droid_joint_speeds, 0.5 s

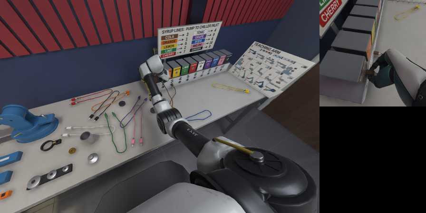R joints 51 1 64 -27 -89 105, 674 -320 137, 54 15 -83, -12 -96 -25, 1, tips 13 35 123, 16 58 125, 7 45 63, -10 43 56, -22 42 51. Torso joints 353. Base. Head -25 48. Camera 78 -37 600, 58 -28 -76, -42 -91 1

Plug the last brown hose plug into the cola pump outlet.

[0.10, -0.03, -0.19, -0.07, 0.00, 0.14, 0.99, 0.000, 0.000, 0.000, 0.000, 0.000, 0.000, 0.000, 0.000, 0.000, 0.000, 0.000, 0.000, 0.000, 0.000, 0.000, 0.000, 0.000, 0.000, 0.000, 0.00, 0.00]
